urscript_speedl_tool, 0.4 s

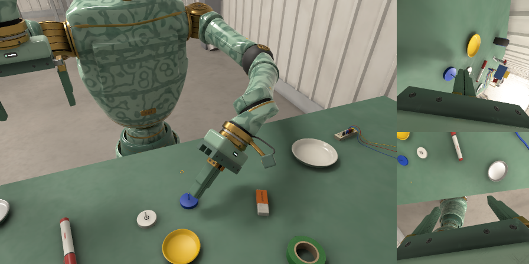R -318 242 440, 0 100 0, -92 0 -40, 110. L -19 410 365, -60 64 -48, -50 -77 -39, 0. Camera 459, -2 58 81, 100 4 0

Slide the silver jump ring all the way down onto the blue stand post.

speedl(in_tool([0.000, 0.000, 0.000, 0.00, 0.00, 0.00]), a=5) # right
rq_move(0) # right
speedl(in_tool([-0.020, -0.011, 0.011, 0.00, 0.00, 0.00]), a=5) # left
rq_move(255) # left
